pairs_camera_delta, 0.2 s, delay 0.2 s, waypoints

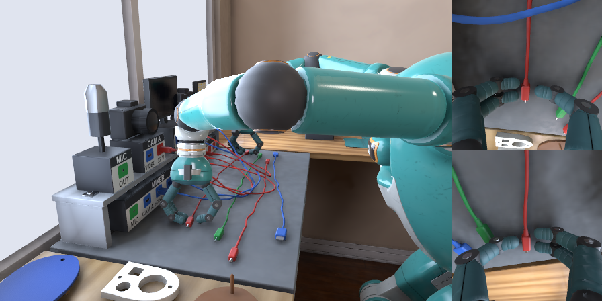R 78 12 1226, 11 90 43, -90 -10 43, 21, tips 0 -20 129, 12 18 131, -12 19 131. L -75 158 718, -2 100 8, 99 2 -11, 21, tips 0 20 130, 12 -18 130, -12 -19 131. Base. Camera 346, -1 -96 -27

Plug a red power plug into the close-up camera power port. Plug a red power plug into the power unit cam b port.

R: position x=+1 y=+0 z=+1 rotation rx=-0.1 ry=-0.1 rz=+0.0 grip=-9 thumb thumb_x=+0 thumb_y=+5 thumb_z=+0 index index_x=+0 index_y=-4 index_z=+0 middle middle_x=+0 middle_y=-5 middle_z=-1 | L: position x=+0 y=+1 z=+0 rotation rx=-0.2 ry=+0.0 rz=-0.3 grip=-9 thumb thumb_x=+0 thumb_y=-5 thumb_z=+0 index index_x=+0 index_y=+4 index_z=+1 middle middle_x=+0 middle_y=+5 middle_z=+0 | base forward=+0 left=+0 turn_left=+0.0
